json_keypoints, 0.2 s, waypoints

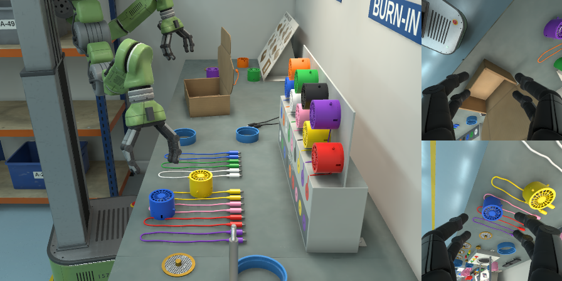R 234 -694 128, 9 -33 -94, 96 27 0, 82, tips 19 -49 147, 18 49 147, -18 49 147, -18 -49 147. L 400 141 191, 25 -12 -96, 85 51 16, 81, tips 19 48 147, 18 -49 147, -18 -49 147, -18 49 147. Base. Camera 217 -1596 608, 16 89 -43, 98 -18 -2
{"right": {"points": [223.4, -654.9, 241.2, 185.3, -708.1, 128.5, 283.2, -680.2, 128.1], "thumb": [18.6, -49.1, 146.8], "index": [18.4, 48.7, 147.0], "middle": [-18.4, 48.6, 146.8], "ring": [-18.4, -48.8, 147.1]}, "left": {"points": [369.4, 156.1, 306.0, 442.3, 166.8, 198.7, 356.7, 115.7, 182.8], "thumb": [18.6, 48.4, 146.8], "index": [18.4, -48.5, 146.7], "middle": [-18.4, -48.6, 146.8], "ring": [-18.4, 48.7, 146.5]}, "base": [0.0, 0.0, 0.000]}

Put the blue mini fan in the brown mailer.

{"right": {"points": [225.4, -661.7, 224.2, 187.0, -714.8, 111.4, 285.4, -687.2, 111.2], "thumb": [18.6, -48.9, 146.8], "index": [18.4, 49.0, 147.0], "middle": [-18.4, 48.5, 146.8], "ring": [-18.4, -49.4, 147.1]}, "left": {"points": [369.5, 156.4, 305.9, 442.3, 167.0, 198.6, 356.9, 116.0, 182.8], "thumb": [18.6, 48.6, 146.8], "index": [18.4, -47.6, 146.4], "middle": [-18.4, -49.4, 146.6], "ring": [-18.4, 47.7, 146.3]}, "base": [0.4, 0.2, 0.000]}
